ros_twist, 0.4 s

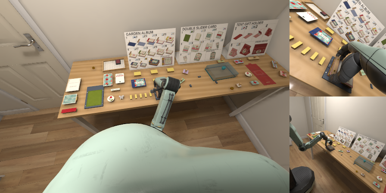R 514 -275 49, 2 -1 -100, 98 -18 2, 76, tips 20 9 149, 31 105 150, 7 101 150, -13 52 67. Base. Head -19 58. Camera 96 -23 720, 51 -18 -84, -33 -94 0

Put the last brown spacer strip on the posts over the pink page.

twist: {linear: {x: 0.006, y: -0.003, z: -0.003}, angular: {x: 0.00, y: 0.00, z: 0.00}}
gripper: {position: 0.061}
thumb: {thumb_x: 0.000, thumb_y: 0.000, thumb_z: 0.000}
index: {index_x: 0.000, index_y: 0.000, index_z: 0.000}
middle: {middle_x: 0.000, middle_y: 0.000, middle_z: 0.000}
ring: {ring_x: 0.000, ring_y: 0.000, ring_z: 0.000}
cmd_vel: {linear: {x: 0.000, y: 0.000}, angular: {z: 0.000}}
head: {pan: 0.00, tilt: 0.00}
